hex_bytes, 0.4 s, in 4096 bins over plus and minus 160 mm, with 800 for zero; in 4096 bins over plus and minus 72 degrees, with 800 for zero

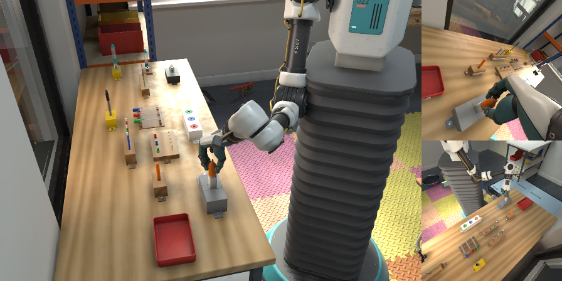R -1 679 849, -1 100 0, -76 0 65, 15, tips 15 31 124, 24 61 126, 6 61 125, -10 40 63, -21 39 57. Base. Camera 804, -1 57 82, 100 1 0

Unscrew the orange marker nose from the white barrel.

80A8118037FF80343AFF48078297F47F87E17F48047EA7F58017FD7D08028067E0800800800
